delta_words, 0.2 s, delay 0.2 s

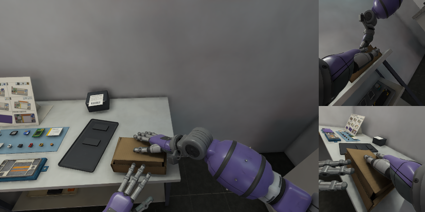R -32 519 297, -35 93 -15, -59 -9 81, 50, tips 69 87 88, 34 146 93, 6 157 98, -23 148 93. L -83 554 174, 22 78 58, -40 62 -68, 49, tips 69 -87 87, 34 -145 95, 6 -157 97, -25 -148 93. Base. Camera 549, 0 65 76, 100 0 0

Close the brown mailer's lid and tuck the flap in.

R right 1 down 14 away 7 tipaway 10 tipright 1 open 1t499499501i500500499m500500500r500501499 L left 18 up 46 near 23 ccw 1t499499500i501500499m500500499r502500500 B500500500
